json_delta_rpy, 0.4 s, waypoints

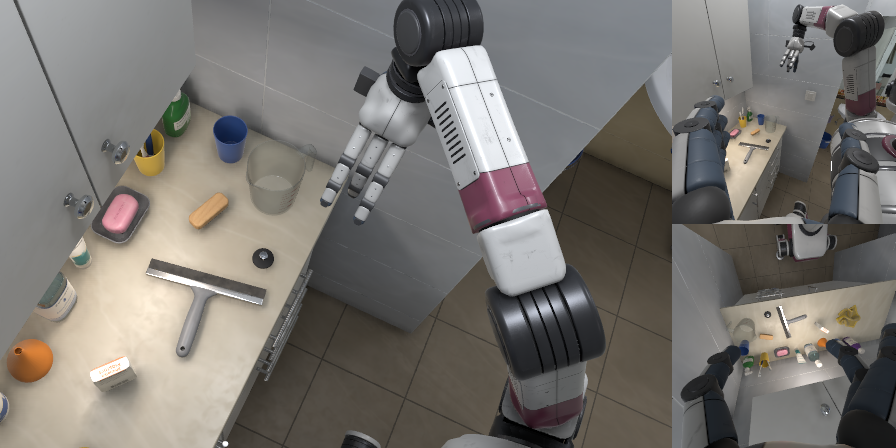R 412 -396 625, 5 16 -99, 5 99 16, 100, tips 0 -61 145, 23 102 129, 0 57 147, -23 102 129. L 278 138 649, 32 -95 -7, -95 -32 0, 126, tips 0 76 145, 23 -74 147, 0 -74 147, -23 -74 147. Camera 377 73 1423, 5 -41 -91, -91 -40 13

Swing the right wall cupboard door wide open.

{"right": {"position": {"x": 51.6, "y": -1.9, "z": -20.9}, "rotation": {"roll": 13.8, "pitch": -7.1, "yaw": -8.6}, "grip": 0.57, "thumb": {"thumb_x": 0.0, "thumb_y": 10.7, "thumb_z": -0.1}, "index": {"index_x": 0.0, "index_y": 0.0, "index_z": -0.3}, "middle": {"middle_x": 0.0, "middle_y": -19.4, "middle_z": -0.2}, "ring": {"ring_x": 0.0, "ring_y": 0.0, "ring_z": -0.3}}, "left": {"position": {"x": -0.3, "y": -0.1, "z": 0.1}, "rotation": {"roll": 0.0, "pitch": -0.1, "yaw": 0.0}}}
